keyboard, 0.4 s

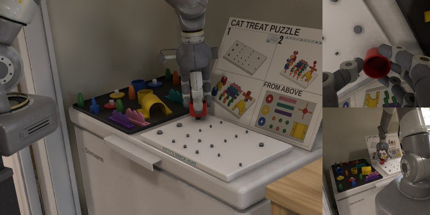R 54 517 1425, 0 100 0, 2 0 100, 43, tips 0 -33 175, 30 12 177, 0 33 178, -30 14 178. Base. Camera 591, -3 35 94, 100 9 0

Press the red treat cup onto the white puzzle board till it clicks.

> a2 f4 x15
